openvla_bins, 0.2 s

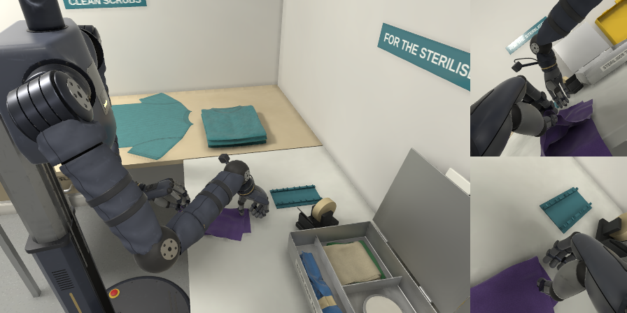R 41 180 1032, -23 80 56, 85 -12 52, 26, tips 15 26 124, 21 67 125, 4 67 126, -13 68 121, -28 70 110. L -158 158 984, 75 55 36, -66 63 42, 0, tips 15 -38 124, 22 -50 126, 4 -49 125, -12 -47 122, -28 -49 109. Base. Camera 1611, -1 -83 -56

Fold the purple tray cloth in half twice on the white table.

129 128 123 126 141 130 71 128 128 128 128 128 128 128 128 128 128 128 128 128 128 128 129 129 128 128 128 128 0 128 128 128 128 128 128 128 128 128 128 128 128 128 128 128 128 128 128
